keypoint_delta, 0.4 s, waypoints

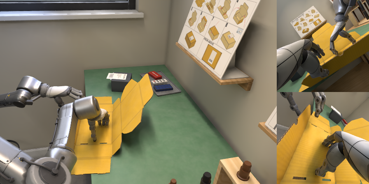R -163 678 799, 1 100 2, 20 -2 98, 91, tips 10 -2 133, 25 104 135, 7 106 135, -11 105 131. L -278 625 898, 57 82 2, -82 57 -3, 52, tips 13 -19 134, 25 -87 135, 6 -87 135, -12 -88 131. Base. Camera 1495, 2 51 86, 100 -3 0

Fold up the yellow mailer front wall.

R500510498497499493499501505t499497501i500501500m501502501r500500500 L500500501497503500504498500t499504499i500500500r500500500 B500500500
